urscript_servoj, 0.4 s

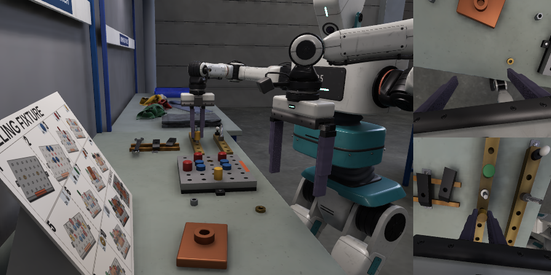R joints 97 80 -92 114 -87 93 -37, 380 -390 65, 0 0 -100, -95 31 0, 24. L joints 128 50 -124 103 -67 82 -136, 451 271 128, 0 0 -100, 0 -100 0, 128. Torso joints 333. Base. Camera 895 758 372, -42 -87 -25, -90 43 2
servoj([1.6907, 1.3986, -1.6139, 1.9968, -1.5183, 1.6316, -0.6542]) # right
rq_move(208) # right
servoj([2.2416, 0.8651, -2.1710, 1.7939, -1.1743, 1.4300, -2.3702]) # left
rq_move(0) # left
set_torso([0.333])
set_base([0.000, 0.000, 0.0000])

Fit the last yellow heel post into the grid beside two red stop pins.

servoj([1.8375, 1.2600, -1.6151, 1.9930, -1.4073, 1.7300, -0.5094]) # right
rq_move(254) # right
servoj([2.2423, 0.8657, -2.1708, 1.7933, -1.1738, 1.4309, -2.3712]) # left
set_base([0.000, 0.000, -0.0001])
